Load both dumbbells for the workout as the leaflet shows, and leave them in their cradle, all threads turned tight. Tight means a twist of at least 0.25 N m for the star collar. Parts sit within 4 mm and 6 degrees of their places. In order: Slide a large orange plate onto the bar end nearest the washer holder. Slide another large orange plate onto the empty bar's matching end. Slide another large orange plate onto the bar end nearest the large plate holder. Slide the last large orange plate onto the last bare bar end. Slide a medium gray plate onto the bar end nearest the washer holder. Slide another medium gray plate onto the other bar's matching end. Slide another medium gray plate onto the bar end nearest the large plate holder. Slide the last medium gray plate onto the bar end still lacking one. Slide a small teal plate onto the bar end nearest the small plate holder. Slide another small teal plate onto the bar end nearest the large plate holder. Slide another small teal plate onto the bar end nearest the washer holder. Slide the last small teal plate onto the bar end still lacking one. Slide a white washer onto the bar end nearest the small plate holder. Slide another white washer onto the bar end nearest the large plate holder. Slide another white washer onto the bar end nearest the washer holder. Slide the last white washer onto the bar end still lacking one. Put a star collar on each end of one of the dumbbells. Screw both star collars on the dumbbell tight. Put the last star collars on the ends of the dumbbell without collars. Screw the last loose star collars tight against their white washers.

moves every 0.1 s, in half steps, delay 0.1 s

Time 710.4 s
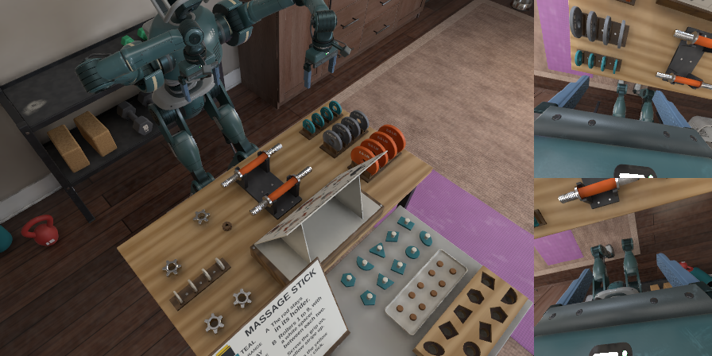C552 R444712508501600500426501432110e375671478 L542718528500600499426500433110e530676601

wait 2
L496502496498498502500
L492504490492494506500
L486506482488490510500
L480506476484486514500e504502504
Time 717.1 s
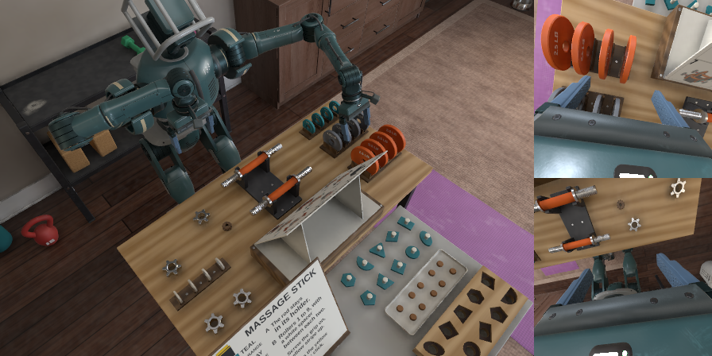C552 R442714451501600500426501432110e374672423 L579759499523594475426500432101e539704584

R448562406e428562482 L528540464500500498460
R441568398500500502500e422564490 L518526480500500498460
R441566398e428564496 L506508494500500500460
R439568398e434566500 L500500500500500500466
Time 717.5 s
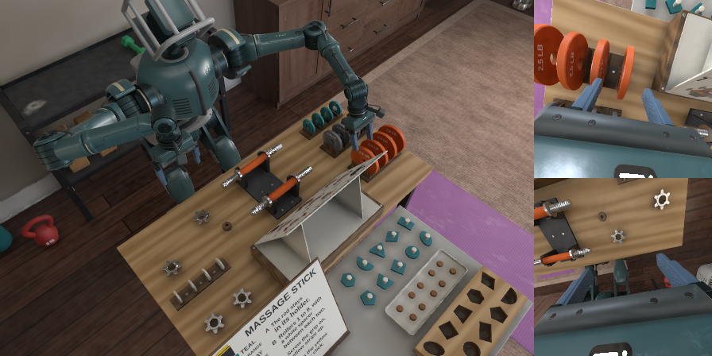C552 R429729427501600500426501432110e355689419 L584766493523594475426500433061e541706576

R443564402e444554506
R452554416500500502500
R466540436
R482522466
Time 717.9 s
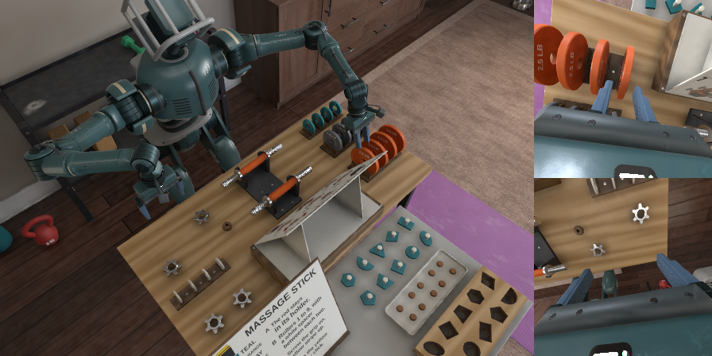C552 R419741409500600501427501432110e346699420 L584766493523594475426500433036e541706576

hold
hold
hold
hold
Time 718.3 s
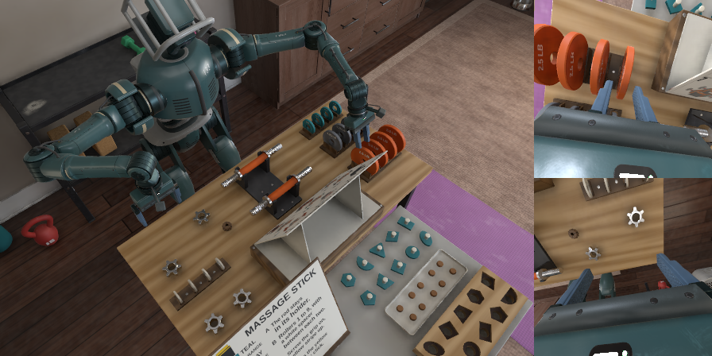C552 R419741408500600500426500432110e345699421 L584766493523594475426500433036e541706576

hold
R502498502
hold
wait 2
L506524494
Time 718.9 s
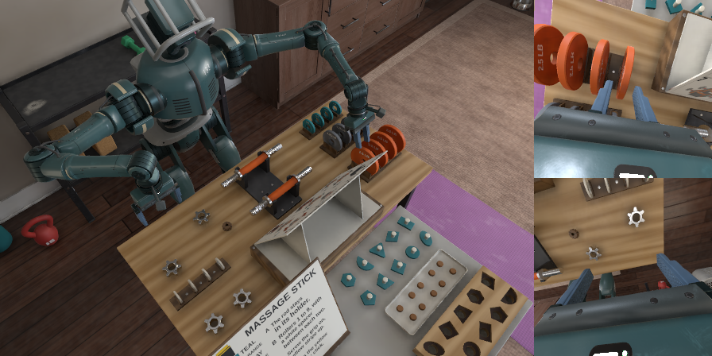C552 R419741408500600500426500432110e345699421 L584766493523594475426500433036e541706576

L510548486
L510556484
L508544486
L504524492
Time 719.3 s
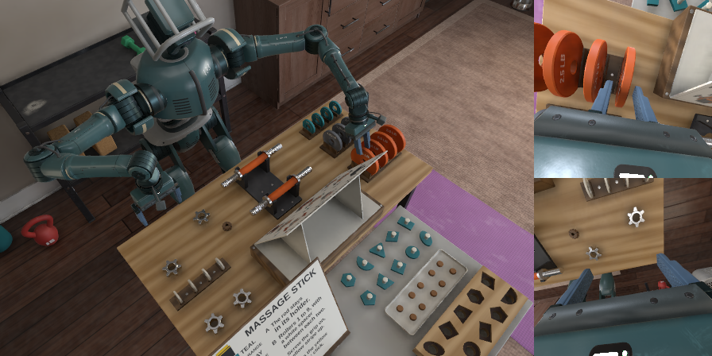C552 R419741408500600500426500432110e345699421 L585775491523594475426500433036e542710571

L502508496
hold
L500500500500500500464
hold
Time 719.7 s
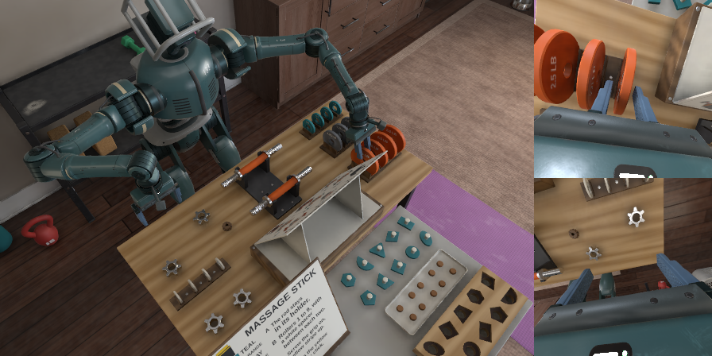C552 R419741408500600500426500432110e345699421 L586777490523594475426500433036e542710570

hold
hold
hold
hold
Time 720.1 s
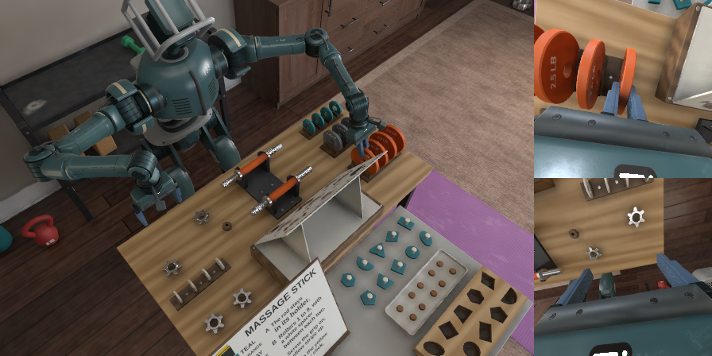C552 R419741408500600500426500432110e345699421 L586777490523594475426500433014e542710570

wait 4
L500498502
hold
hold
L502470502e498484504
L500440502e496472510
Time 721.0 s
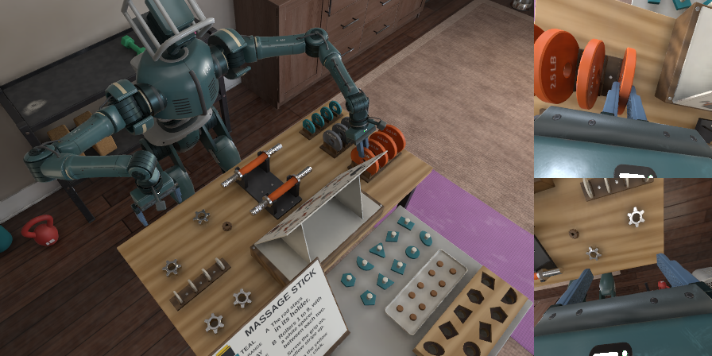C552 R419741408500600500426500432110e345699421 L586776490522594476426500433014e542709571

L492418506e496468518
L478414512
L450416508
L424422496496500498500
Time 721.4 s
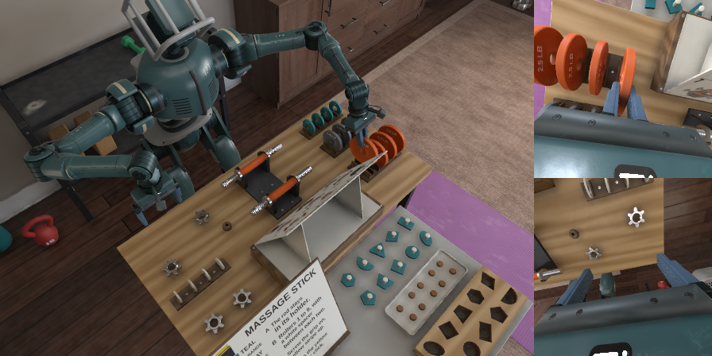C552 R419741408500600500426500432110e345699421 L582763492523594476426501432014e542705574

L408438476
L402456459e498476484
L404472443e500474460
L406480436e500476448
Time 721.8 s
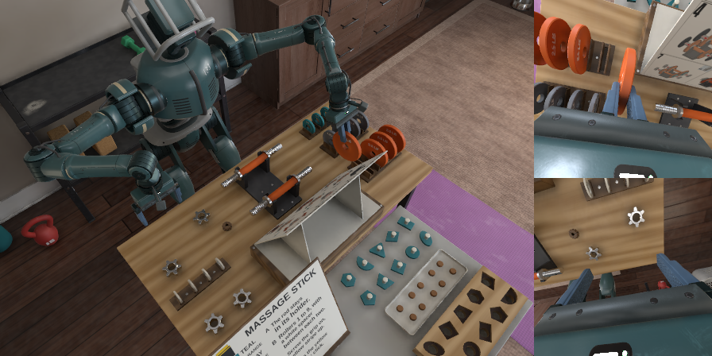C552 R419741408500600500426500432110e345699421 L561753485523594476427500432014e541699573

L404484437e498476440
L406484436e496480436
L406484436e492480428
L406486436e488480424
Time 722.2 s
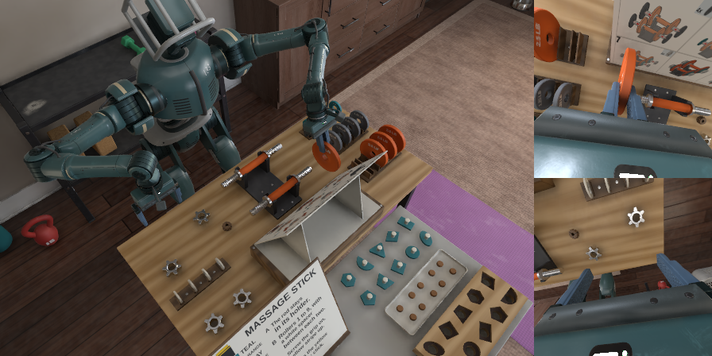C552 R419741408500600500426500432110e345699421 L541751471523594476426500432014e540695559

L408486438e482478422
L408486438e478480422
L408486438e472482420
L406486436e466484418
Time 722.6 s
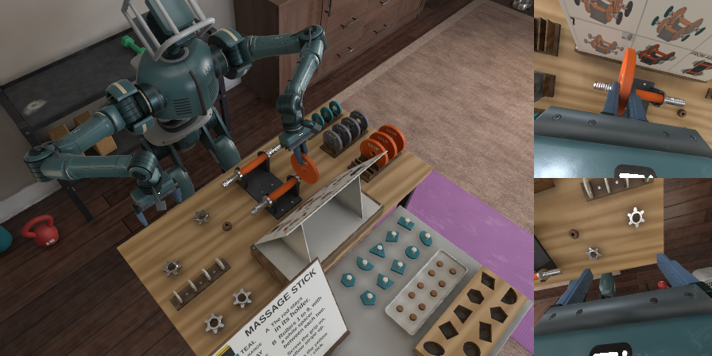C552 R419741408500600500426500432110e345699421 L521750458523594475426500432014e535691541

L408488438e460486418
L410486440e454488420
L410486440e448490422
L408488438e442492424
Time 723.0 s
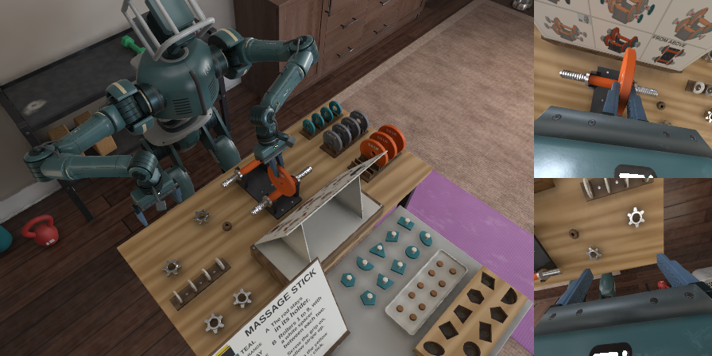C552 R419741408500600500426500432110e345699421 L502749444523594476426501432014e525689523

L408492438e436496424
L408500440e432502428
L420520448e436514436
L432544456e444526446
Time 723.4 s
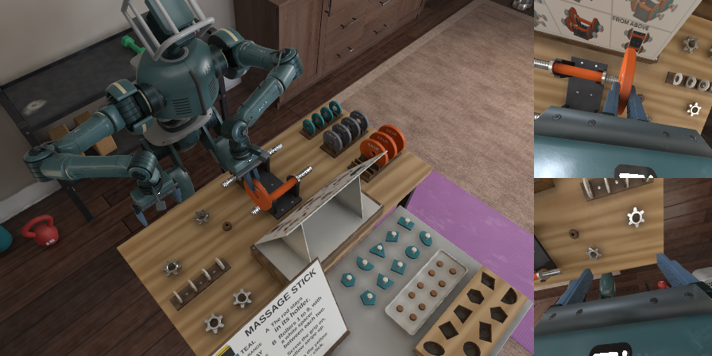C552 R419741408500600500426500432110e345699421 L484750432523594475426501432014e514689510

L456572470e462538460
L476588486e480546472
L496584498e496542486
L502568504e500532492
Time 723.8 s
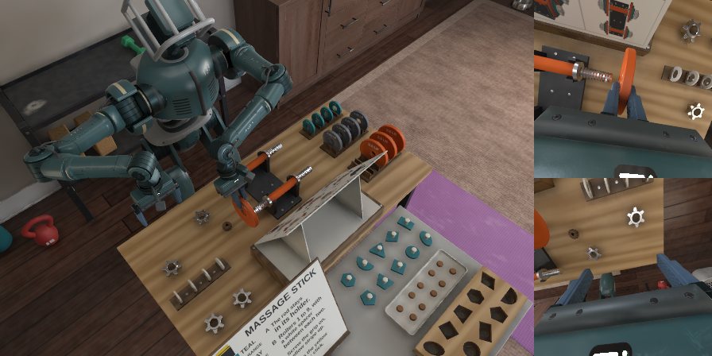C552 R419741408500600500426500432110e345699421 L476767427523594475426500432014e505698501

L504536506e504520498
Le502504500
hold
hold
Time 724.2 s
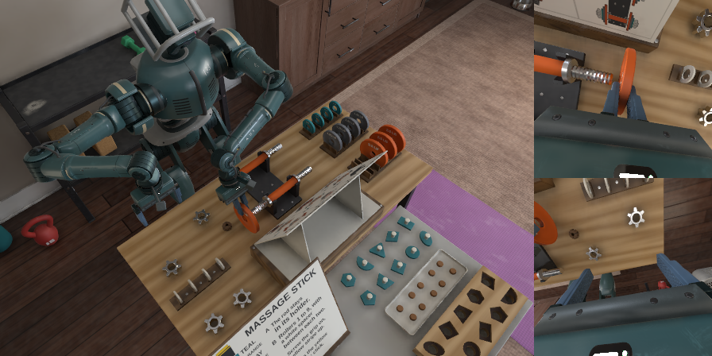C552 R419741408500600500426500432110e345699421 L476774427523594475426500432014e505703500

L506492506
L512490512
L514490512
L510490510
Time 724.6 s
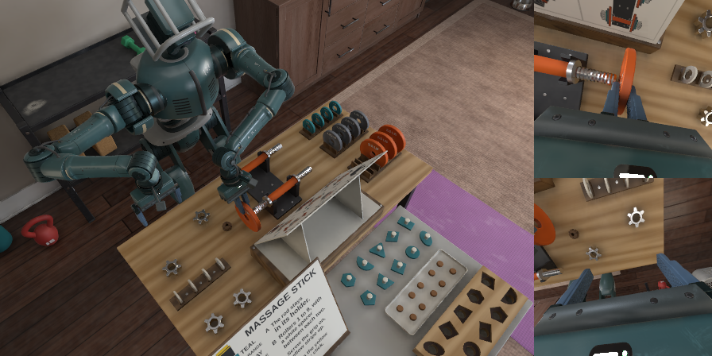C552 R419741408500600500426500432110e345699421 L478774429523594475426500432014e507702501

L510492510
L510492512
L508492508
L502492504
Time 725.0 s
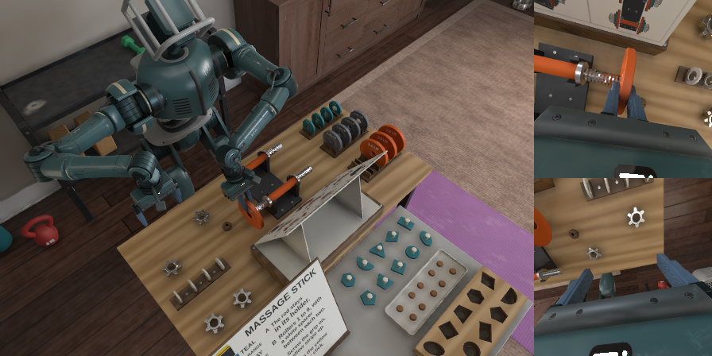C552 R419741408500600500426500432110e345699421 L480774431523594475426500432014e510702503

hold
hold
L516492516e516490514
L534492532e532486528
L546492542e540482538
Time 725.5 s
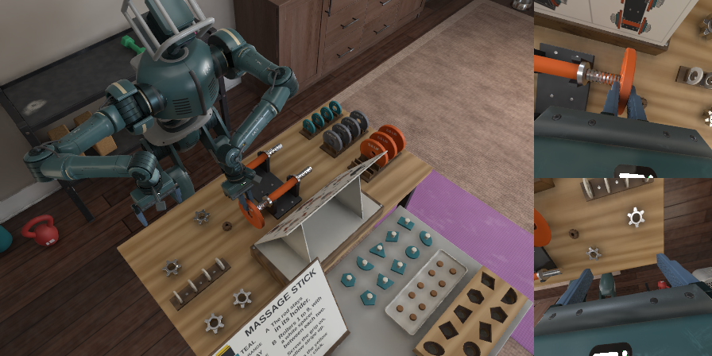C552 R419741408500600500426500432110e345699421 L481774432523594475426500433014e511701504

L544492542e540486540
L536492536e532488534
L528492528e524494526
L514492514e512494514
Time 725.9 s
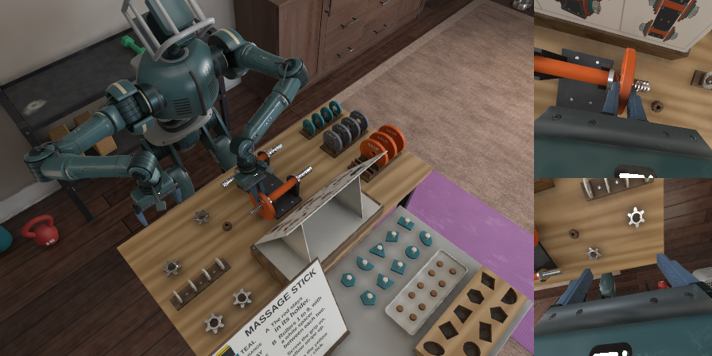C552 R419741408500600500426500432110e345699421 L491774440523594475426500432014e519699512

L504498504500500500514e502496504
hold
hold
hold
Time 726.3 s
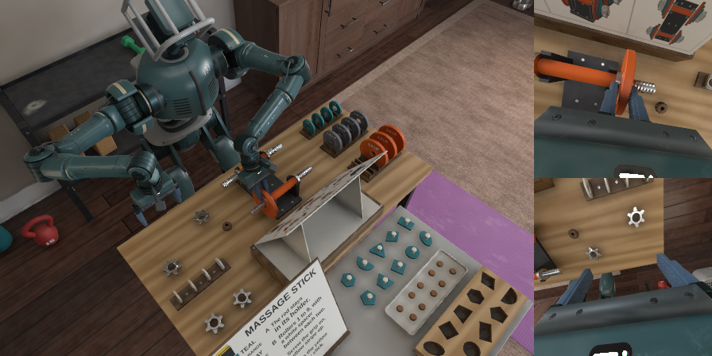C552 R419741408500600500426500432110e345699421 L493773442523594475426500432024e521698514

hold
hold
hold
hold
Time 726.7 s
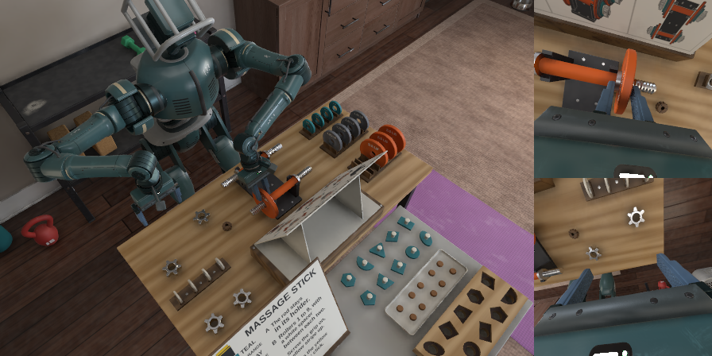C552 R419741408500600500426500432110e345699421 L493774442523594475426500432028e521698514

hold
L496472510500500500508
L496442522
L518428536
L546436550502500502500e536462566
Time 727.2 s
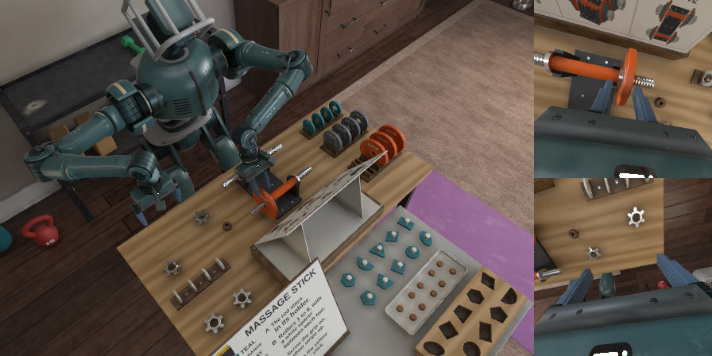C552 R419741408500600500426500432110e345699421 L492766445523594475426500433036e522695516

L582462558504500504500e548478584
L606484561504500504500e552496594
L618500563506500504500
L622508561506500504500
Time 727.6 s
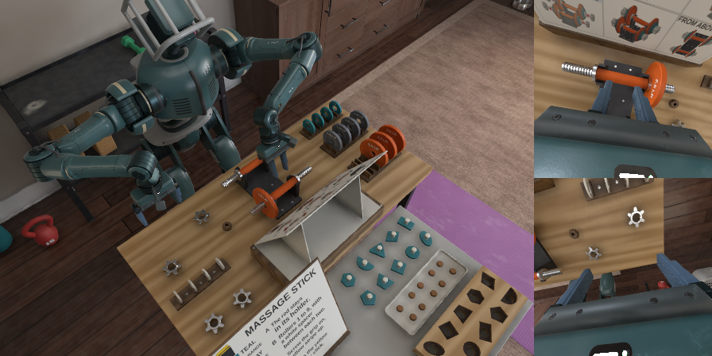C552 R419741408500600500426500432110e345699421 L514759459521595477426500433036e534691539

L620510559506500504500
L622510559506500504500e524518584
L624508561506500504500e516514576
L622508559504500502500e512518566
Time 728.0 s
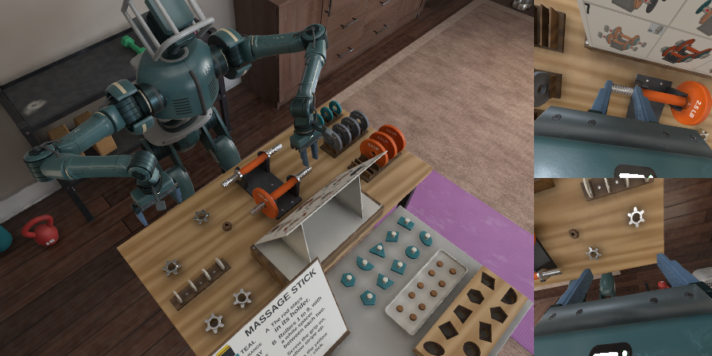C552 R419741408500600500426500432110e345699421 L537761471517597481426500433036e539695553

L620510559504500504500e508520554
L620510559506500504500
L622508561506498504500
L622508561506500502500
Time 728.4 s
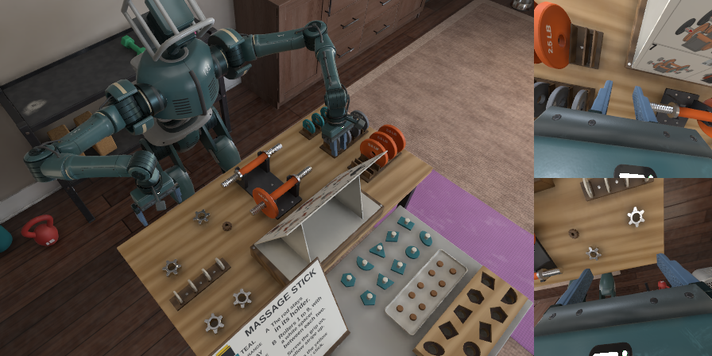C552 R419741408500600500426500432110e345699421 L563762484514598484426500433036e541699565

L622510559504500502500e502514508
L616508557504500502500e502512496
L596506547e502512490
L572506536e502510486
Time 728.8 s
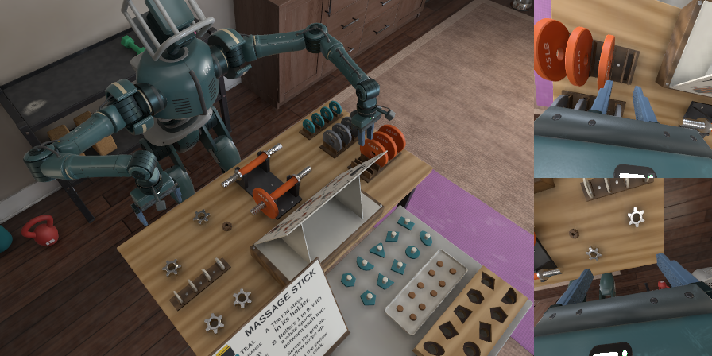C552 R419741408500600500426500432110e345699421 L591764498511599487426499433036e542704566

L540502518
hold
hold
hold
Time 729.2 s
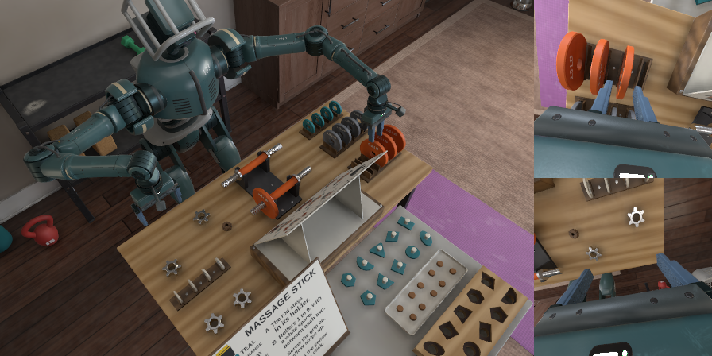C552 R419741408500600500426500432110e345699421 L596765500512598487426500433036e542705565

hold
hold
L500500498
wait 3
L502526496
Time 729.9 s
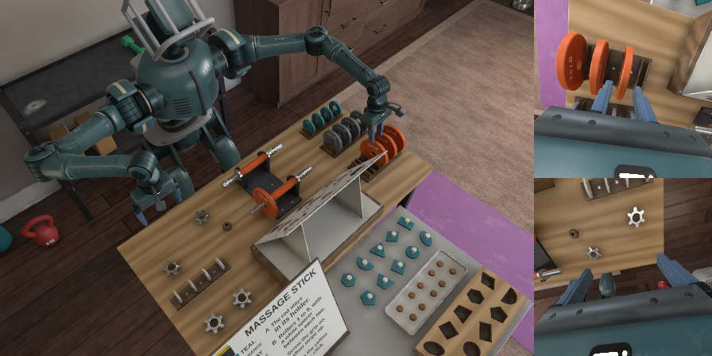C552 R419741408500600500426500432110e345699421 L596765500512598487426500433036e542705565

L504550492
L506558490
L504548492
L502526496
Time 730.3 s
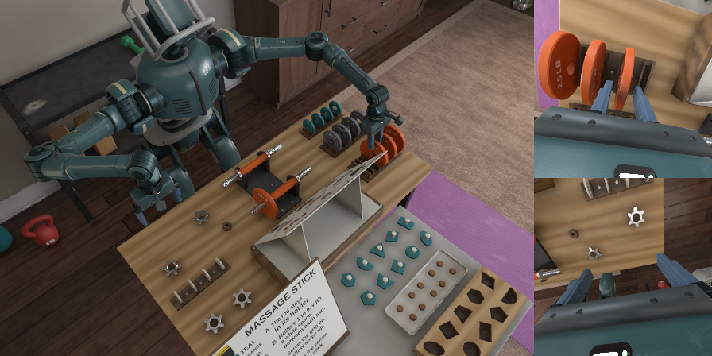C552 R419741408500600500426500432110e345699421 L597775498512598487426500433036e542710562

hold
hold
L500500500500500500464
hold
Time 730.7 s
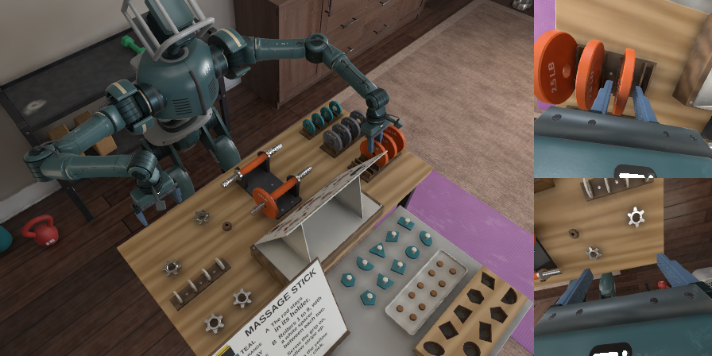C552 R419741408500600500426500432110e345699421 L597776498512598487426500433034e542710561

hold
hold
hold
hold
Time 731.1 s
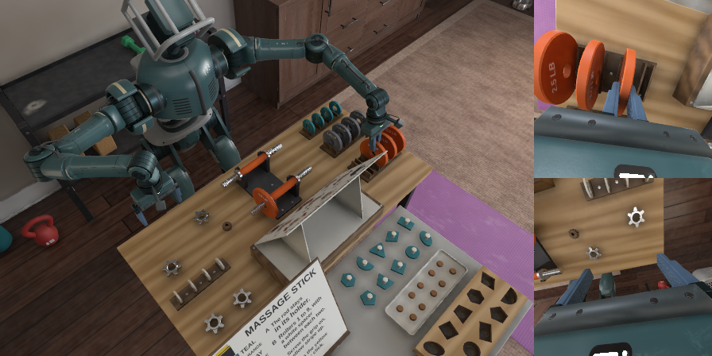C552 R419741408500600500426500432110e345699421 L597776498512598487426500433014e542710561

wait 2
L498472500
L496444502
L490424506
L472420514e498462538
L442432514e494462556
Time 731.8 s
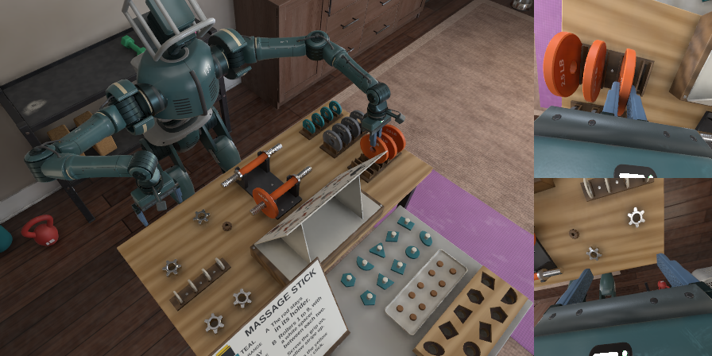C552 R419741408500600500426500432110e345699421 L595767499512599488426501433014e542705566

L414444508500500500500e492470558
L398460495500500502500e492478544
L394468479500500502500
L394476467502500502500
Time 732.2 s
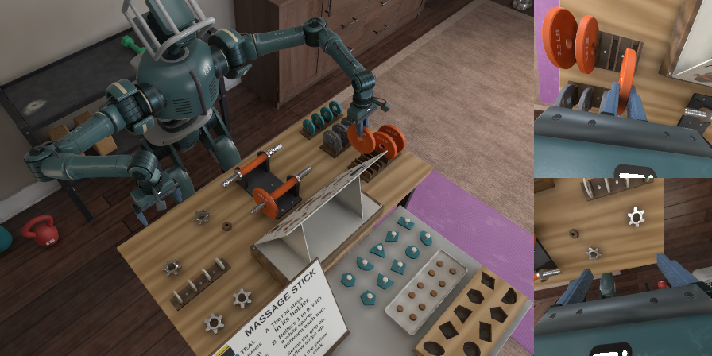C552 R419741408500600500426500432110e345699421 L577758500511599488426500433014e541700575

L394480463502500502500
L398482461502500502500e498480480
L394482461502500504500e498478470
L396482461e498480462
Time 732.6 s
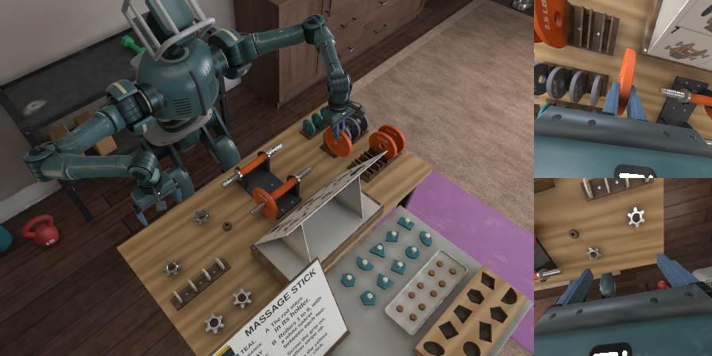C552 R419741408500600500426500432110e345699421 L557756493510599490426501432014e540698573

L398482461502500502500e496478456
L396482461502502502500e494476448
L396482463502502504500e492478446
L396484463502500504500e490478442
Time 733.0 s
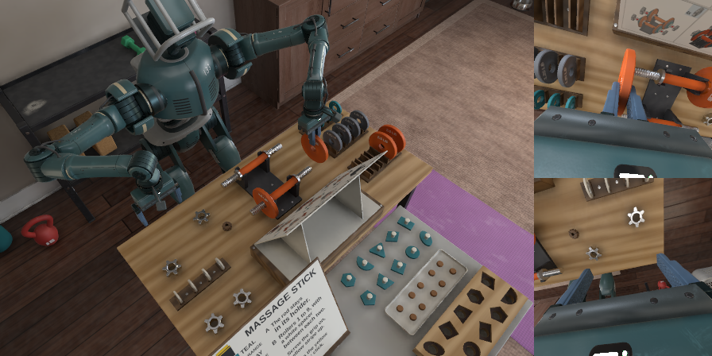C552 R419741408500600500426500432110e345699421 L535754485508599492426501433014e540693563

L396484463e486480434
L396484463502500502500e480478430
L398484463502500504500e476478430
L398482463502500504500e470476426
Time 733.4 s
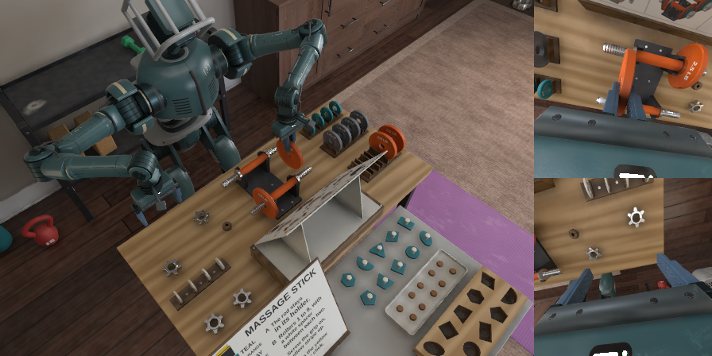C552 R419741408500600500426500432110e345699421 L510751476506600494426500433014e535688546

L398484463502500502500e464478424
L398484463502500502500e458480422
L400484463502500504500e454484426
L396482463502500504500e448484426
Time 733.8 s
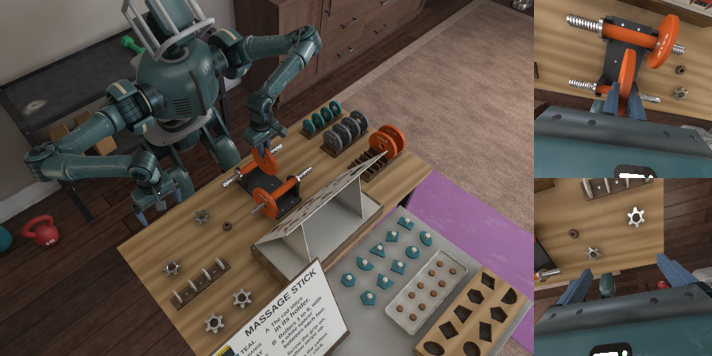C552 R419741408500600500426500432110e345699421 L491750468504600496426501432014e529685533

L398484465502500502500e442488428
L398488463502502502500e438492428
L402498465502500502500e436498432
R500500500 L410520468502500502500e440510438
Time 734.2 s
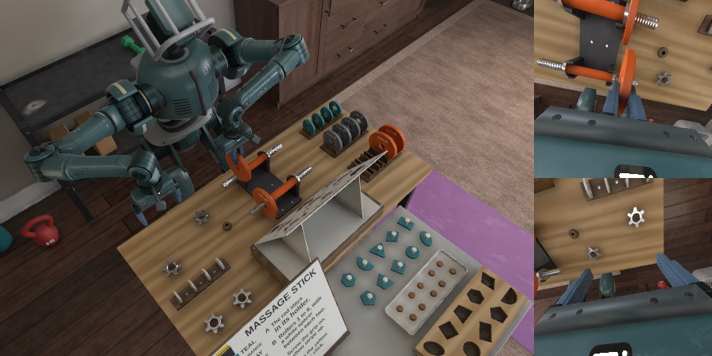C552 R419741408500600500426500432110e345699421 L469748460502600498426500433014e517683517

L424544476502500502500e448522446
L450572486e466534458
L474586494500500502500e484544470
L492584502e494542480
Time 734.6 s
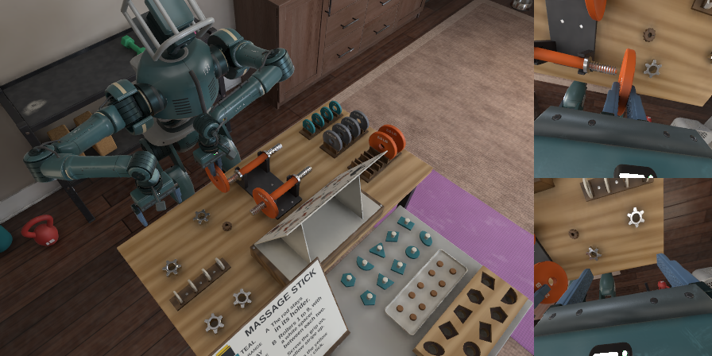C552 R419741408500600500426500432110e345699421 L452758455501600500426500432014e506687505

L502566504e500534488
L504536504e502516496
Le502504500
L502492502
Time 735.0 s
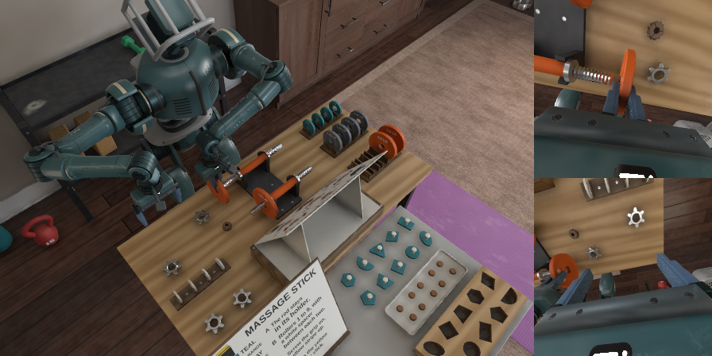C552 R419741408500600500426500432110e345699421 L451774455500600500426500432014e505695502

hold
hold
L504494504
L508494508
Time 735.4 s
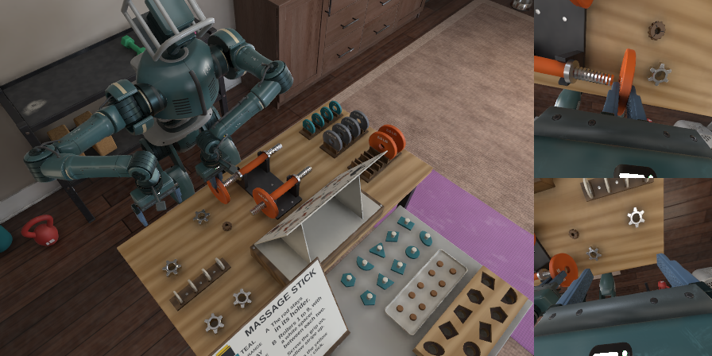C552 R419741408500600500426500432110e345699421 L451773455500600500426500433014e505695502

L510494510
L510492510
L510492512
L514494514
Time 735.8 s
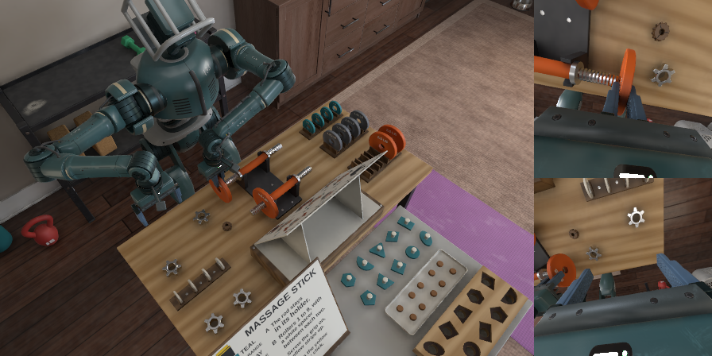C552 R419741408500600500426500432110e345699421 L453774457500600500426500433014e507695503

L524494522e522490520
L538492534502500500500e532486530
L544492540e540488538
L544492542e538488540
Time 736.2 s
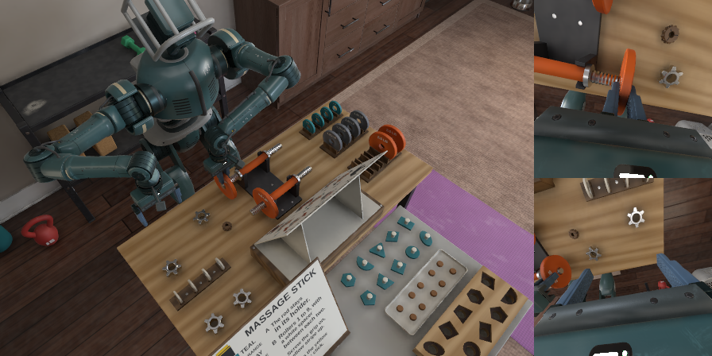C552 R419741408500600500426500432110e345699421 L460774462500600500426500432014e515693510

L538492536e532488536
L528490526e522492526
L514490516e512494516
L504498506500500500514e504498506
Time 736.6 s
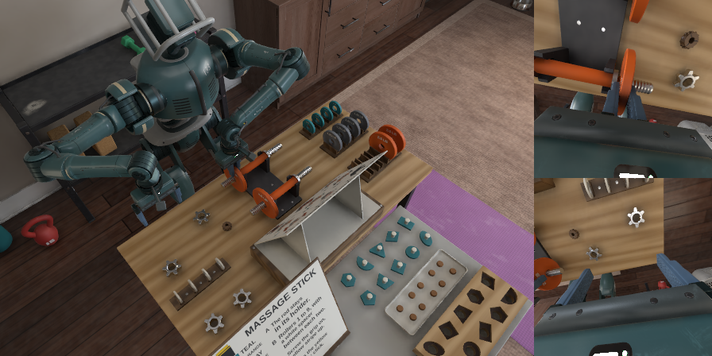C552 R419741408500600500426500432110e345699421 L467774469500600500426500433014e520692515

Le498496500
hold
hold
hold
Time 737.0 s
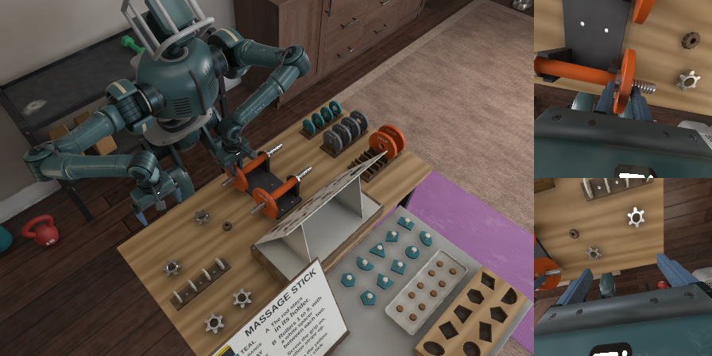C552 R419741408500600500426500432110e345699421 L467773469500600500426500433028e520691516

hold
hold
hold
L504470502500500500508
L510440504
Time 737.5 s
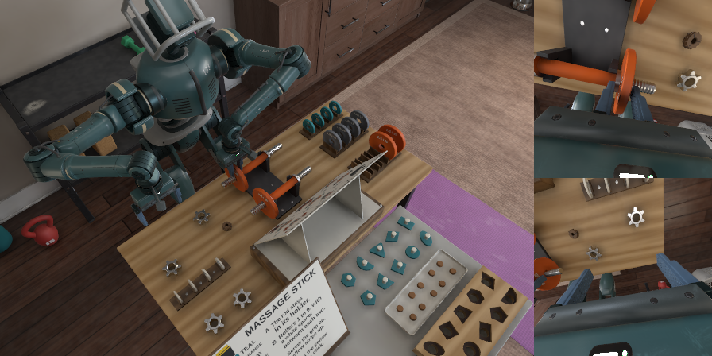C552 R419741408500600500426500432110e345699421 L467773469500600500426500433028e520691516

L536426510
L564434518500500498500
L594454526498500498500
L612480531498500498500e548498590
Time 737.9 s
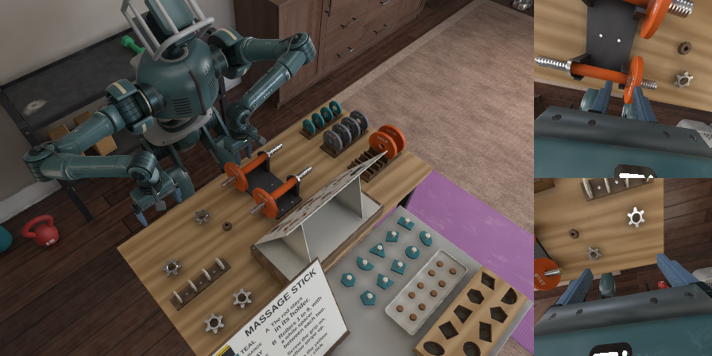C552 R419741408500600500426500432110e345699421 L480758473501600499426500433036e527685529

L626498535498500496500e546508594
L626504535496500496500e540516592
L628508535496500496500e534522590
L626510535496500494500e526524586
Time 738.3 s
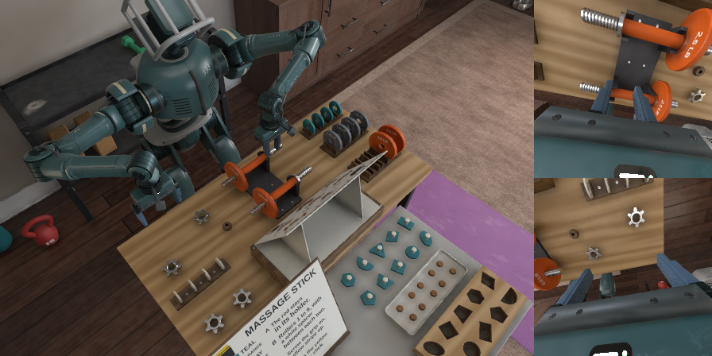C552 R419741408500600500426500432110e345699421 L507758481503600496426499433036e536688550

L626510535496500494500e518524576
L626508535e514524572
L628508535498500496500e510524564
L626508535496500494500e506524556
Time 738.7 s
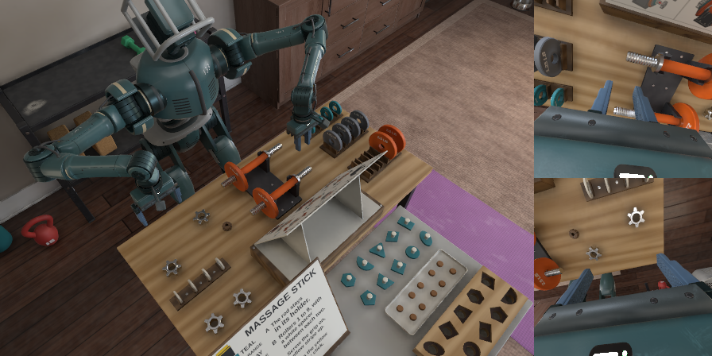C552 R419741408500600500426500432110e345699421 L534760488505600494426499433036e540694566

L628508535496500494500e502520550
L626510535496500496500e502520534
L626508533496500494500e502518524
L626508533496500494500e502516514
